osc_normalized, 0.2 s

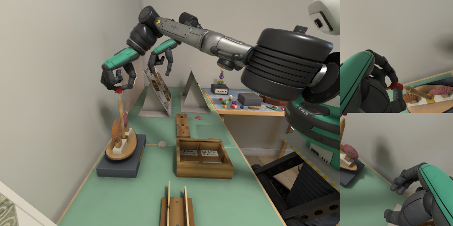R 564 -261 282, 0 0 -100, 99 11 0, 35, tips 15 22 125, 23 71 126, 7 72 125, -10 40 66, -22 39 60. L 680 -54 256, 2 0 -100, -96 -26 -2, 4, tips 18 -33 107, 19 -58 108, 6 -45 63, -10 -43 55, -22 -42 51. Camera 510 426 406, 2 -91 -41, -100 -3 3

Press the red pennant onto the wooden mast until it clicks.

[0.000, 0.000, 0.000, 0.000, 0.000, 0.000, 0.28, 0.000, 0.000, 0.000, 0.000, 0.000, 0.000, 0.000, 0.000, 0.000, 0.000, 0.000, 0.000, 0.000, 0.000, 0.000, 0.000, 0.000, 0.000, 0.000, 0.000, 0.000, 1.00, 0.000, 0.000, 0.000, 0.000, 0.000, 0.000, 0.000, 0.000, 0.000, 0.000, 0.000, 0.000, 0.000, 0.000, 0.000]
